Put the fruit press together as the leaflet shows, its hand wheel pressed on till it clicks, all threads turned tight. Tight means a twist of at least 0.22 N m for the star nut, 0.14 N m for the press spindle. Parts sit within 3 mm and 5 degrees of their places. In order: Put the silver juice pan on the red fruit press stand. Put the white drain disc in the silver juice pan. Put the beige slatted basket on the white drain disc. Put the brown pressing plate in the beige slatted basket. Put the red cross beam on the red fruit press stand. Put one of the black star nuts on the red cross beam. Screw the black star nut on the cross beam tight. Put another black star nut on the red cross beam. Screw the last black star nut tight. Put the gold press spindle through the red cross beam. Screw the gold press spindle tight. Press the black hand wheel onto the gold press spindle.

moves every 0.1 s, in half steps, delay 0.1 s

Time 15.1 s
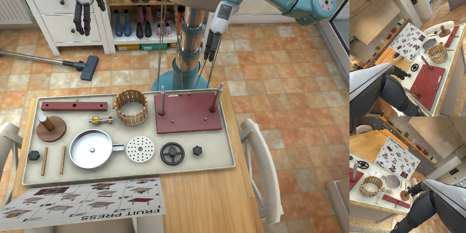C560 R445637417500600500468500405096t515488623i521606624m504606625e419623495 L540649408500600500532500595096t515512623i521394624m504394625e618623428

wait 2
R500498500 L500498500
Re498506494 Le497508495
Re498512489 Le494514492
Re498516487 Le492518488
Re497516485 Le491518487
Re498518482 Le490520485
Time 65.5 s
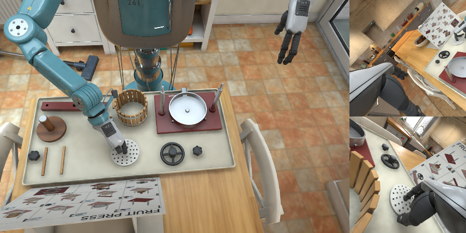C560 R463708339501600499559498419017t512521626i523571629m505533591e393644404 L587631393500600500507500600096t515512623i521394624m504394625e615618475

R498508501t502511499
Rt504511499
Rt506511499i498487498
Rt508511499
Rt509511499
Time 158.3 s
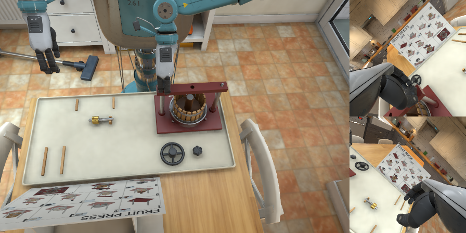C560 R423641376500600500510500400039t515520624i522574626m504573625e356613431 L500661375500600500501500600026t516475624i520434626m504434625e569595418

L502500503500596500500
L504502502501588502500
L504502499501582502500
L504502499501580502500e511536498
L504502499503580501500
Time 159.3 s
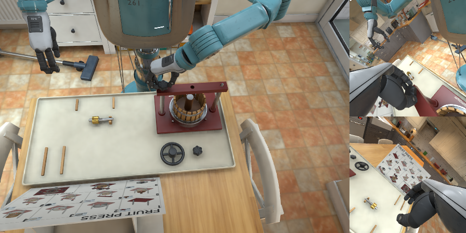C560 R423641377500600500510500400039t515520624i522574626m504573625e356612431 L500661376501600499599499489026t514475624i522434626m504433625e577612417

L503502498503620501500
L502500496502620499500t502478493m501510497
L501500497501618497500e367494479
L501502497501608497500e382480494
L500502500501592497500e401460500
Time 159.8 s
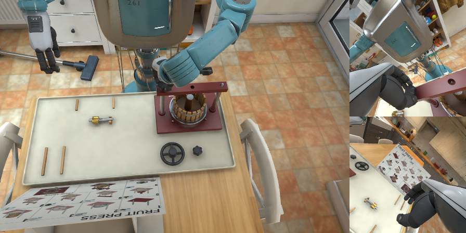C560 R423641377500600500510500400039t515520624i522574626m504573625e356612431 L501661375499600499539500408026t514475624i522434626m504433625e548616408

L500500500501580497500e416448509
L501500497501558497500e437460511
L499500498
L500500500500506500500
hold
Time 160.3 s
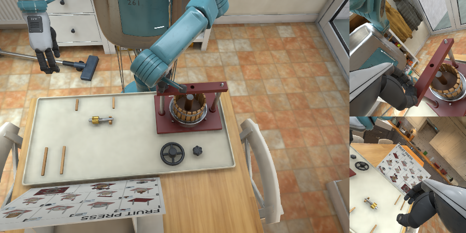C560 R423641377500600500510500400039t515520624i522574626m504573625e356612431 L501661375500600500480500402026t515476624i522435625m504434625e530607409

Lt502476493m500508497
Lt502483496i499511497m500506498
L499500498500498500500t500495499i500503499m500502499
L499500498500496500500t500501500i500499500m500499500
L500500500500492500500t500501500i500499500m500499500
L500500500500478500500t500502500i500499500m500499500
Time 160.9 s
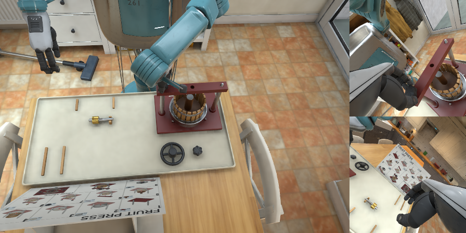C560 R423641377500600500510500400039t515520624i522574626m504573625e356612431 L501661375500600500481500402028t514477624i522434626m504433626e530607409

L500502500500438500500t500502500i500498500m500498500e555522492
L500502500500402500500t500505500i500493500m500493500
L503500501500384500500t501504500i499492499m500494500
L501498502500380500500t501501500i499495499
L498498504501378502500
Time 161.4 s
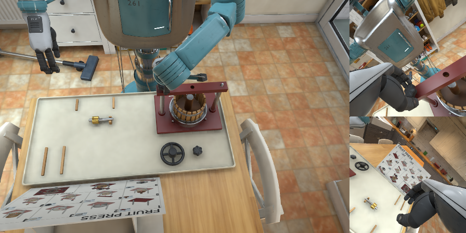C560 R423641376500600500510500400039t515520624i522574626m504573625e356613431 L501662375501600500541499409039t514481624i522427626m504427626e547609408

L498498501499378503500
L498498501499378503500t500499500i500501500
L498498501499382503500e587452552
L498498501499392503500
L498498501499402503500e522412543
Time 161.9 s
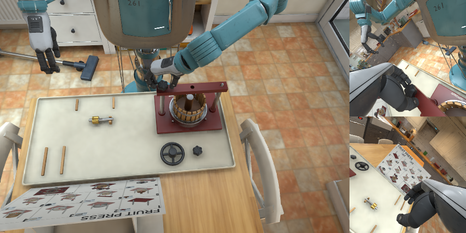C560 R423641376500600500510500400039t515520624i522574626m504573625e356613431 L501661375501600500600499494040t515481624i521426625m504426626e576603418

L498500501499420503500
L500500500499442503500
L500502500500458500500
L500500500500464500500e449428518
L498500501500466500500
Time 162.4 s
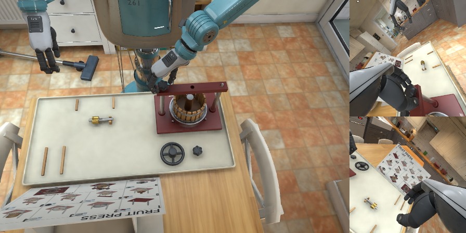C560 R423641377500600500510500400039t515520624i522574626m504573625e356612431 L500661375500600500583500556039t515480624i521427625m504426626e574583426

L498498501500466500500
L502498499502466499500e416436523
L502500499502464499500e438458518
L500502500500462500500e470482509
L500500500500460500500e501502497
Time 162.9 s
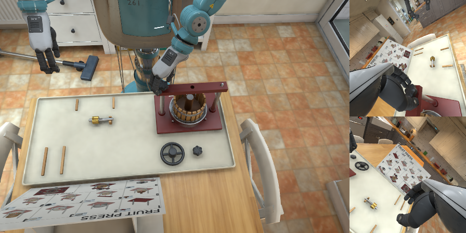C560 R423641377500600500510500400039t515520624i522574626m504573625e356612431 L500661375500600500562500578039t515480624i521427625m504426626e556566431

L501498497498460501500e518516490
L501498497498460501500e517520486
L499500498500462500500
L499500498500446500500e498522479
L499502498500416500500e495546460
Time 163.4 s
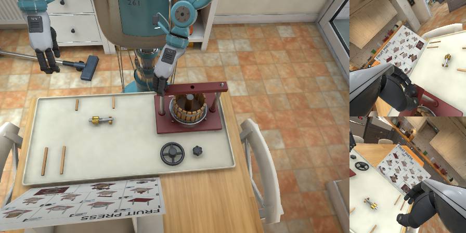C560 R423641376500600500510500400039t515520624i522574626m504573625e356612431 L500661375500600500532500595039t515480624i521427625m504426626e557568429

L501500497500392500500e483568444
L501500497500382500500e459574441
L502500499500380500500
L501502502502380499500
L498500501502380499500
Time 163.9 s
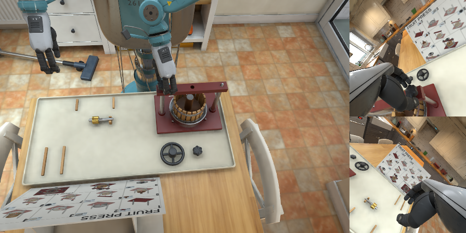C560 R423641376500600500510500400039t515520624i522574626m504573625e356613431 L501661374499600500443500582039t515480624i521427625m504426626e550583417

L498500501502380499500e436572466
L500500500500380500500e460608459
L506504501502380499500
L506504501501402497500e456542492
L498500501499448498500
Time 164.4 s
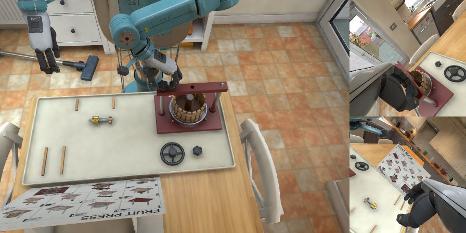C560 R423641376500600500510500400039t515520624i522574626m504573625e356612431 L501661375499600500401499488039t515480624i521427625m504426626e535601410

hold
L500500500500498500500
hold
hold
L500500500500502500500t500498500i500501500m500503499
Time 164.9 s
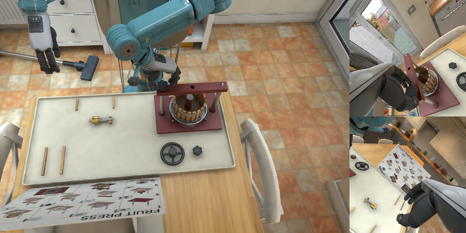C560 R423641376500600500510500400039t515520624i522574626m504573625e356612431 L501661375500600500406500465039t515480624i521427625m504426626e531602410

Lt500495500i500504500m500506499
L502500499500504500500m500505500
Lt500496500m500504500
L500500500500502500500t500501500i500503500m500504500
L500500500500502500500i500503501m500505500
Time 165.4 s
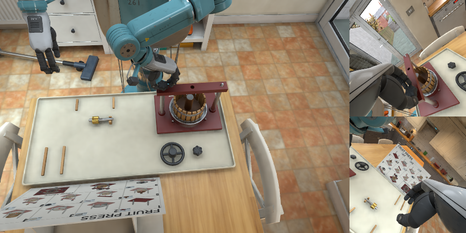C560 R423641376500600500510500400039t515520624i522574626m504573625e356612431 L501661375500600500406500467032t515477624i521430625m504431625e531602410

Li500503500m500502500
L500502500500504500500i500504500m500499500
L500502500500508500500i500505500
L500500500500518500500t500495499i500502499m500502499
L498500501500556500500t501487498i500507498m500506499e528504495
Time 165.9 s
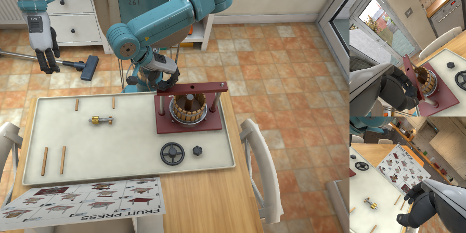C560 R423641377500600500510500400039t515520624i522574626m504573625e356612431 L501661375500600500404500470031t515479624i521434626m504433625e532602410

L497500499500596500500t501480495i500511496m500508498e549484501
L497500499500616500500t501478495i500514496e557452512
L498500501500620500500t500478494i499515495m501508497
L498500501500618500500t501477494i499516495m501509497
L498500501501618502500
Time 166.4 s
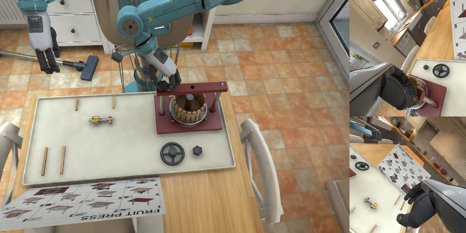C560 R423641377500600500510500400039t515520624i522574626m504573625e356613431 L500661375500600500412500548026t516476624i522434625m504434625e544595411

L499500503501618502500
L499500503500620500500e607504529
L501500504500620500500
L501500504502618499500
L502502503501606502500e576522533
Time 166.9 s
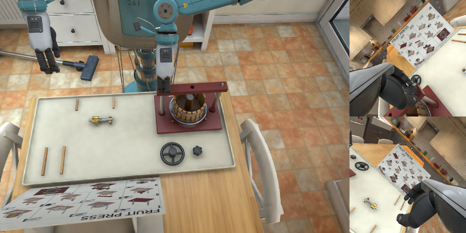C560 R423641376500600500510500400039t515520624i522574626m504573625e356612431 L500661375500600500501500600026t516475624i521434625m504434626e569594418

L502502503501594502500
L502500503501588502500
L502500503503584501500t500479494m500511496
L504502502503580501500
L503502501503580501500e498544487
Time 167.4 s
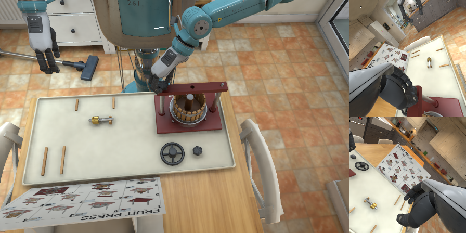C560 R423641376500600500510500400039t515520624i522574626m504573625e356612431 L500661375500600499577500564026t516475624i521434625m504434626e582601423

L503502501503584501500
L503502501503590501500
L504502499502600499500e445544462
L504502499500612500500
L504502499500618500500
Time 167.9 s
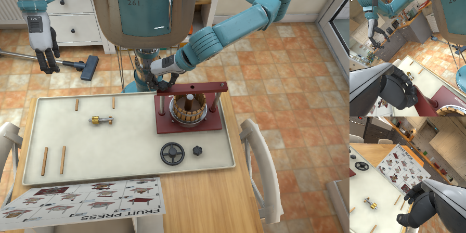C560 R423641376500600500510500400039t515520624i522574626m504573625e356612431 L500661375500600500599500490026t516475624i521434625m503434626e577613417

L503502498500620500500e381508457
L503502498499620498500
L502500499499620498500
L502500499501608497500e380484490
L500502500501592497500e399456501
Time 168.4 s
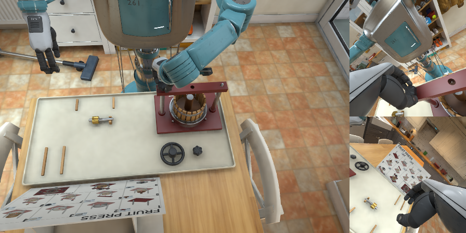C560 R423641377500600500510500400039t515520624i522574626m504573625e356612431 L501662375499600500538500408026t515475624i521434625m503434626e547616408

L499500498498582497500e417446510
L501500497497558499500t500477493i499514495m501509496e446458510
L501500497499526498500
hold
L500500500t499484496i500510497m501507497
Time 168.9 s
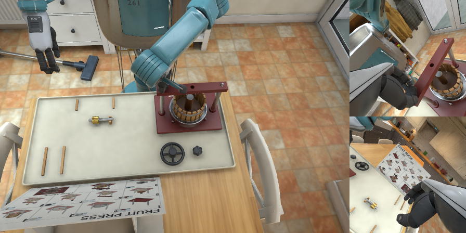C560 R423641377500600500510500400039t515520624i522574626m504573625e356612431 L501662375500600500480500402026t516476624i521435625m504435625e530607409

hold
hold
Lt499489497i499506498m500505498
L500500500500496500500t500497500i500502500m500501500
L500500500500492500500t500501500i500499500m500499500
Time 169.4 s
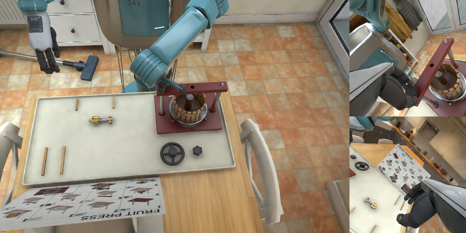C560 R423641377500600500510500400039t515520624i522574626m504573625e356612431 L501662375500600500480500402027t515477624i521435625m504435625e530607409

L500500500500480500500t500501500i500499500m500499500e518510498
L500502500500444500500t501501500i500498500m500498500e552524494
L500502500498404501500t501502500i500497500m500498500
L502500499498384501500t501505500i500493500m500493500
L501498502501380502500t500503500i499493500
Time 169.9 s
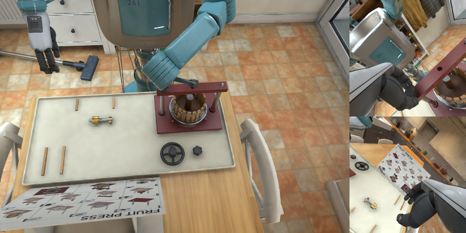C560 R423641376500600500510500400039t515520624i522574626m504573625e356612431 L501662375500600499519499402032t515479625i522432626m504432626e540610408

L499498503501378502500t500501500i500496500
L498498501501378502500t500499500i500499500
L498500501499380503500
Re500498500 L498500501499382503500t500499500e588456551
L498498501499392503500
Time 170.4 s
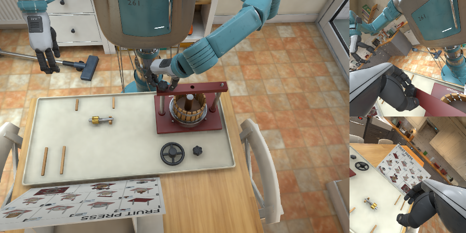C560 R423641376500600500510500400039t515520624i522574626m504573625e356612431 L501662375502600500596498471040t515481625i521426625m504426626e571607415

L498498501499402503500e525418541
L498500501499416503500
L498500501499436503500
L498500501501452502500e460420520
L500500500500458500500
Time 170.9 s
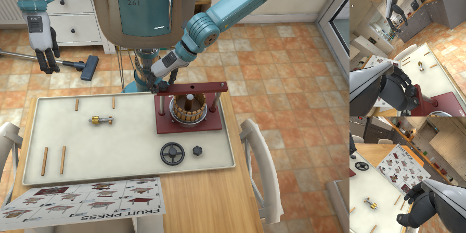C560 R423641377500600500510500400039t515520624i522574626m504573625e356612431 L500662375500600500587500549040t515481625i521426625m504426626e576587425

L500500500500458500500
L500500500500458500500e405416528
L502500499500458500500e413436525
L500500500502460499500e451470514
L500500500501460502500e496500498
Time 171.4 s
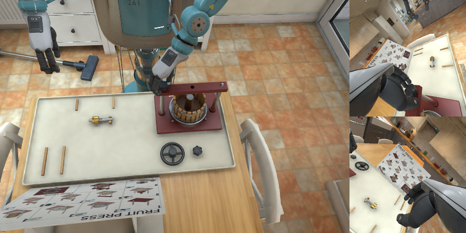C560 R423641377500600500510500400039t515520624i522574626m504573625e356612431 L500662375500600500563500578040t515481625i521426625m504426626e557567431

L501500497500460500500e519516489
L501498497498460501500e518520488
L499500498500460500500e507516488
L497500499500446500500e498522479
L499500498500416500500e492544460
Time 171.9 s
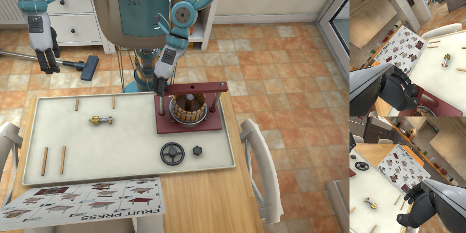C560 R423641377500600500510500400039t515520624i522574626m504573625e356612431 L500662375500600500532500595040t515481625i521426625m504426626e558569429

L501500497500392500500e481570443
L501500497500382500500e457576440
L500502500502380499500
L501500502501378497500
L501500502499380498500
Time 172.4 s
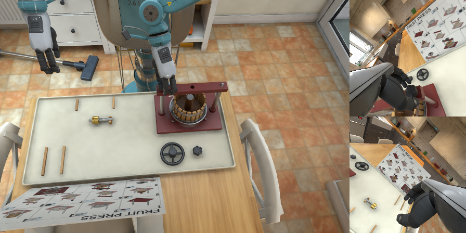C560 R423641376500600500510500400039t515520624i522574626m504573625e356612431 L500662374499600500444499583040t515481625i521426625m504426626e550583417

L498500501500380500500e441574467
L499502498500380500500e459610461
L504504499502380499500
L504504502502402499500e458536495
L499500503500448500500
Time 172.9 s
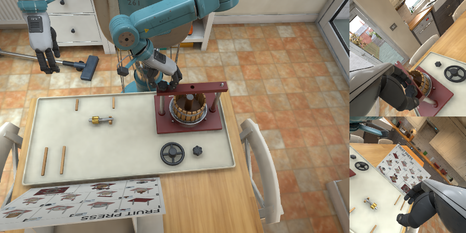C560 R423641376500600500510500400039t515520624i522574626m504573625e356612431 L501661374499600500401499488040t515481625i521426625m504426626e535602409

hold
hold
hold
Lt500497500i500503500m500503500
L500500500t500494500i500505500m500506500
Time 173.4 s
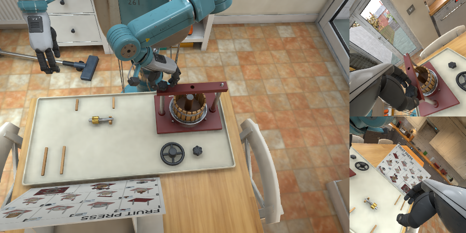C560 R423641376500600500510500400039t515520624i522574626m504573625e356612431 L501662375500600500406500466040t515481625i521426625m504426626e531602410

L500500500500502500500i500505500
Lt500495500i500505500m500506500
L500500500500504500500t500501500i500505500m500506500
Li500506500m500506500
L500500500500502500500t500493499i500503499m500502499
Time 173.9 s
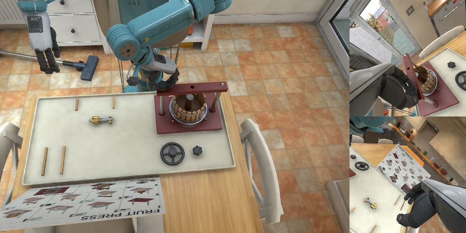C560 R423641376500600500510500400039t515520624i522574626m504573625e356612431 L501661375500600500405500467030t516477625i521432626m504433626e532602410

L500502500500504500500t501482496i499507498m500503498
L499502498500508500500t501473493i499512496m501505497
L500500500502518499500t501474492i499514496m501507497e509504499
L501500502500552500500t501475492i499515495m501509497e529502497
L500500500500588500500
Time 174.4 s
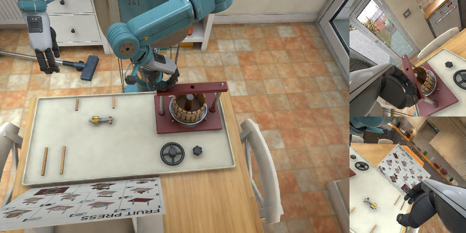C560 R423641377500600500510500400039t515520624i522574626m504573625e356612431 L500662375500600500403500474026t516475625i521434625m504433626e532602410

L500500500500608500500e551452511
L500500500500612500500
L501500502500612500500
L501500502500612500500
L501500502500612500500
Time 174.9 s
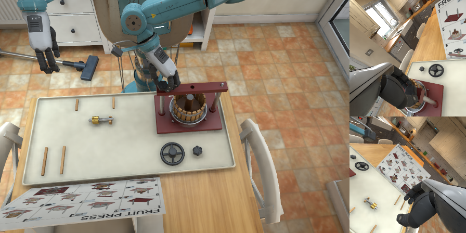C560 R423641377500600500510500400039t515520624i522574626m504573625e356612431 L500662375500600500420500560026t516475624i521433625m504434626e547594412

L501500502500610500500
L501500502501610502500e598508530
L501502502501612502500
L501502502500608500500
L501502502500604500500
